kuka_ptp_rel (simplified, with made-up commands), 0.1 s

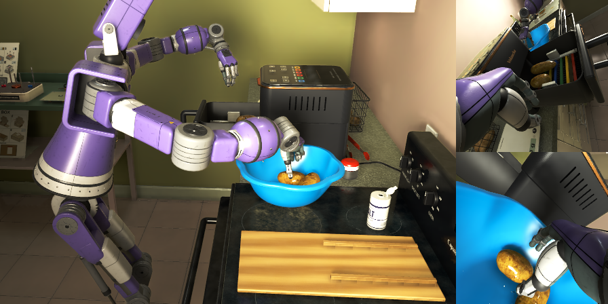R joints 93 48 -81 80 109 -42 -50, 599 -155 83, 22 13 -97, 41 89 21, 72, tips 15 3 125, 24 91 126, 6 90 125, -10 41 66. L joints 106 72 -76 67 125 -87 -78, 481 423 206, 10 -7 -99, -29 95 -9, 17, tips 15 -31 124, 24 -63 125, 7 -63 125, -10 -40 66. Torso joints 486. Base. Camera 208 -1348 693, 14 90 -41, 99 -15 0

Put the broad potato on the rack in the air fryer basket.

R: PTP_REL {A1 -0.41, A2 -0.25, A3 0.05, A4 -0.36, A5 0.01, A6 0.24, A7 -0.36}
